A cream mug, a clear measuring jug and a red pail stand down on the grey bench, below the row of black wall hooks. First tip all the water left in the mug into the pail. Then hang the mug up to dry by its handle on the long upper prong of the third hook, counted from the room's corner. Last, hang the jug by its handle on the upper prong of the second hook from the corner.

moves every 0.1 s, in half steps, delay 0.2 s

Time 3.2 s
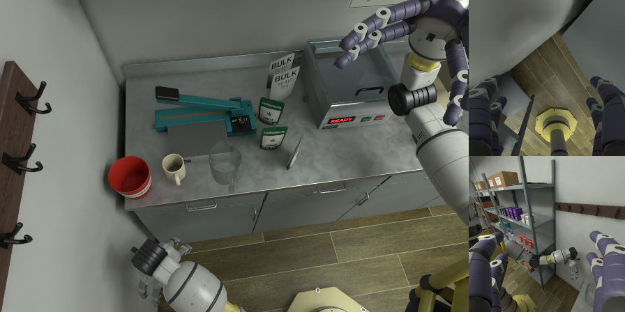C562 R584607351439522424423505563202t529383735i529616735m471616735r471384735e662703419 L443827290500600500548500588202t529617735i529383734m471383734r471617734e537765223

hold
Re518494504
Re545486510
Re565482513
Re576480513
Re577478511
Re569474508
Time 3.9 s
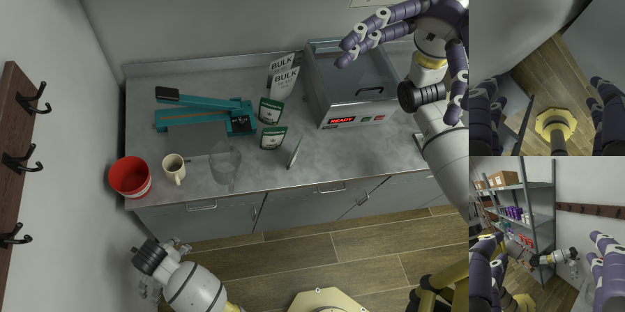C562 R584607351439522424423505563202t529383735i529616735m471616735r471384735e673699421 L443827290500600500548500588202t529617735i529383734m471383734r471617734e537765223

Re567476508
Re565476503 Le502500501
Re563474502 Le504498501
Re558476500
Re554474498
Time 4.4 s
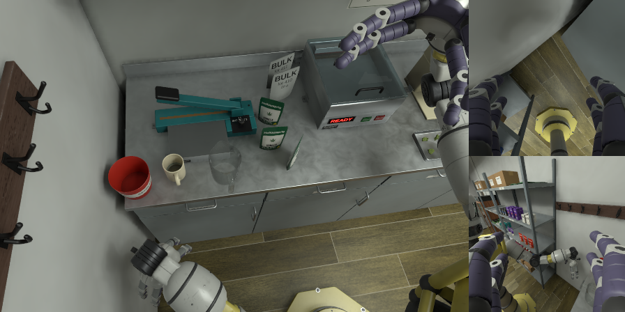C562 R584607351440522424422505563202t529383735i529616735m471616735r471384735e689692422 L443827290500600500548500588202t529617735i529383734m471383734r471617734e537765223

Re556476497
Re553474496
Re544474495
Re538476495
Re536476494
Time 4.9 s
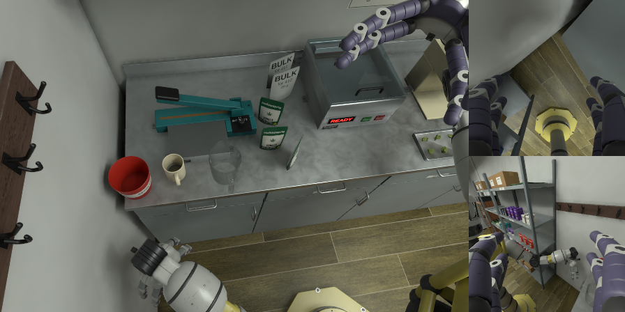C562 R584607351439522424422505563202t529383735i529616735m471616735r471384735e701685421 L443827290500600500548500588202t529617735i529383734m471383734r471617734e537765223

Re539476493
Re534480493
Re530482494
hold
hold
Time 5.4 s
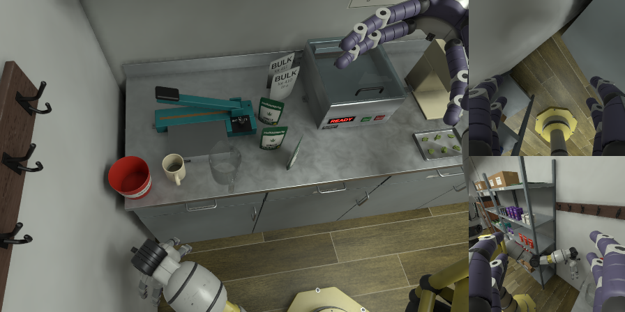C562 R584606351439522424423505563202t529383735i529616735m471616735r471384735e709680420 L443827290500600500548500588202t529617735i529383734m471383734r471617734e537765223

hold
hold
hold
R493506502t500503500i500497500m500497500r500503500
R482516502498498499500t500512500i500488500m500488500r500512500
R466530505499494497500
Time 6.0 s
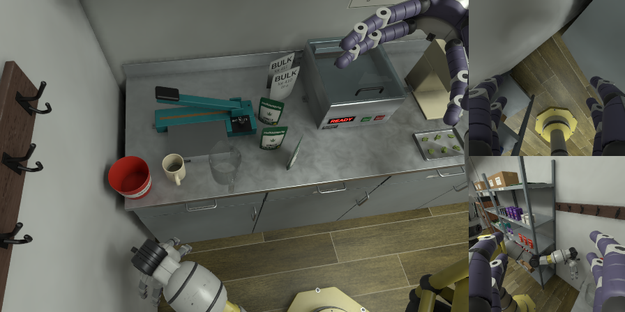C562 R583607351439522424423505564202t529384735i529616735m471616735r471384735e710679420 L443827290500600500548500588202t529617735i529383734m471383734r471617734e537765223

R452542508497490497500t500510500i500489500m500489500r500511500
R435556510498488495500t500506500i500489500m500489500r500511500
R423566512496488494500t500505500i500489500m500489500r500511500e447512506
R417570512496488494500t500505500i500489500m500489500r500511500
R419572513496490494500t500507500i500489500m500489500r500511500
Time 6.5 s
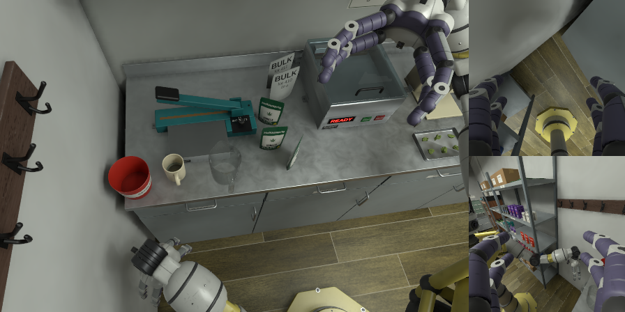C562 R568621354448522418417510555169t529400735i529595735m471595735r471405735e700682421 L443827290500600500548500588202t529617735i529383734m471383734r471617734e537765223

R419572513498492493500t500508500i500489500m500489500r500511500
R417574512498494493500t500508500i500489500m500489500r500511500
R417570510498496493500t500509500i500489500m500489500r500511500e443514498
R421572512500496494500t500509500i500489500m500489500r500511500e444512496
R421572512502498494500t500509500i500489500m500489500r500511500e440516495
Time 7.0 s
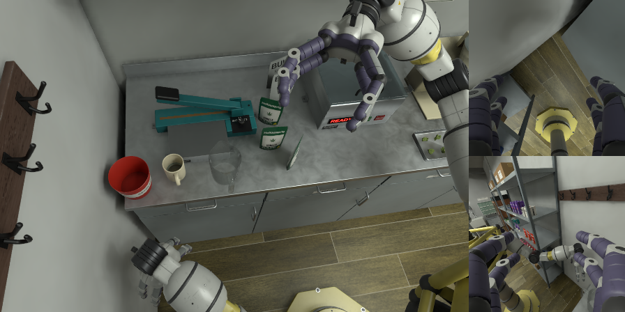C562 R548638357455522413414515548142t529412735i529580735m471580735r471420735e682688422 L443827290500600500548500588202t529617735i529383734m471383734r471617734e537765223

R417574512502500494500t500509500i500489500m500489500r500511500e441520493
R419570511502500494500t500510500i500489500m500489500r500512500e441514491
R419572511502500494500t500510500i500490500m500490500r500510500e440514489
R419570511t500510500i500495500m500495500r500505500e440508489
R419572511504502495500t500511500i500497500m500497500r500503500e443512486
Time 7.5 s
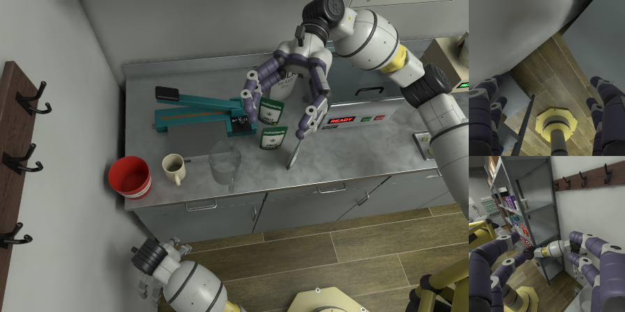C562 R527657360460524411413519545111t529427735i529563735m471563735r471437735e664692420 L443827290500600500548500588202t529617735i529383734m471383734r471617734e537765223

R421568512506504496500t500499500e442508485
R419572511508504496500t500503499i500490499m500490499r500510499e440508482
R417570512510506497500t500505500i500499500m500499500r500501500
R419570513510506495500t500505500r500499500
R420568509511508498500t500501500i500503500m500503500r500497500
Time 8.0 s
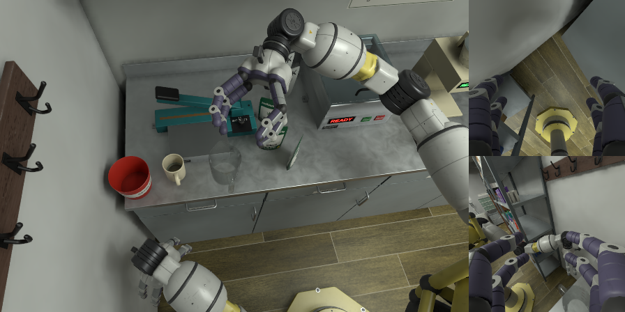C562 R504679364461529413413521546093t529438735i529557735m471557735r471444735e647696415 L443827290500600500548500588202t529617735i529383734m471383734r471617734e537765223

R417568510513508498500t500502500i500502500m500502500r500498500
R419570513515508499500
R419570513515508499500
R417570510517510500500e448490473
R420568509520510499500
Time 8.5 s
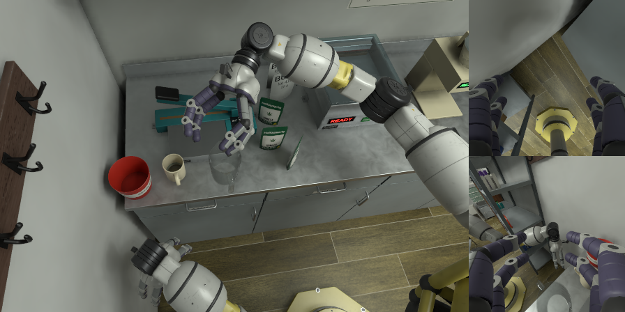C562 R483698367459538417415517550094t529440735i529559735m471559735r471441735e629697407 L443827290500600500548500588202t529617735i529383734m471383734r471617734e537765223

R419566511522510499500
R419566511521510501500
R419566511523510502500
R421566512523510502500
R431554509521508501500
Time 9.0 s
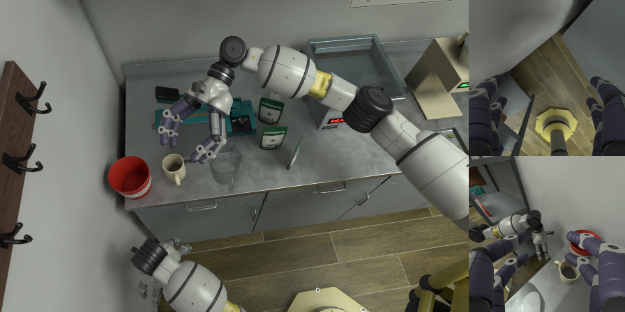C562 R464716370455550426417509556094t529440735i529560735m471560735r471441735e611695395 L443827290500600500548500588202t529617735i529383734m471383734r471617734e537765223

R442546508520508503500
R459530508516506502500
R476516506510506502500
R488502504
hold
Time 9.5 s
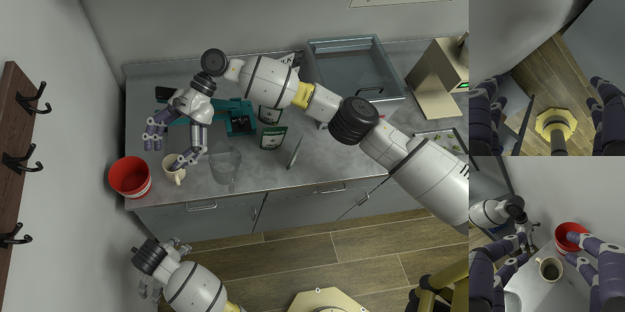C562 R450727372452558434419501559094t529440735i529560735m471560735r471441735e600694385 L443827290500600500548500588202t529617735i529383734m471383734r471617734e537765223

R499498504502502501500
hold
hold
R499508502
R499518502
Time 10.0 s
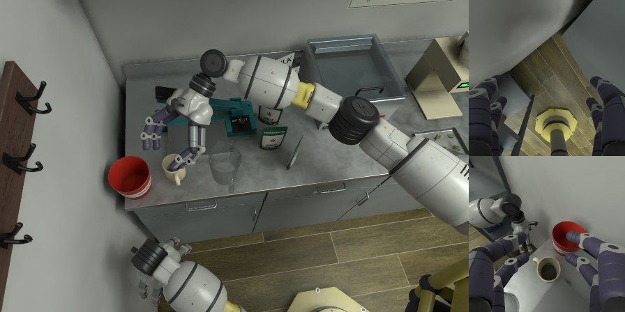C562 R450727372451559435420500560094t529440735i529560735m471560735r471441735e601694386 L443827290500600500548500588202t529617735i529383734m471383734r471617734e537766223

R497536501
R497550503
R496558505
R498560506
R499554504
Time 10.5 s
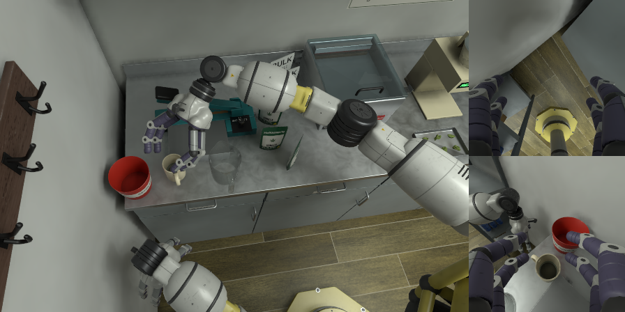C562 R450737373451559435420500560094t529440735i529560735m471560735r471441735e600699386 L443827290500600500548500588202t529617735i529383734m471383734r471617734e537766223

R501548504
R502544505
R502540507
R502532505
R501522503
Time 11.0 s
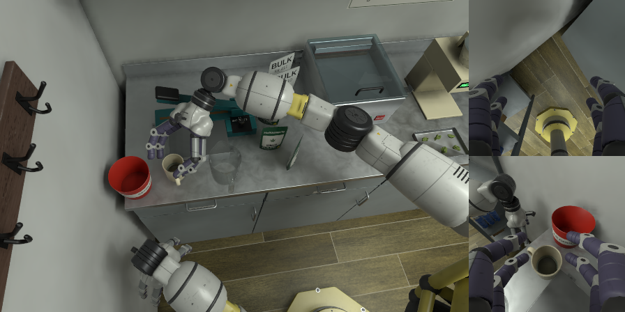C562 R450750374451558435420500560094t529440735i529560735m471560735r471441735e600705385 L443827290500600500548500588202t529617735i529383734m471383734r471617734e537766223

R502510501
hold
R499500502
hold
hold
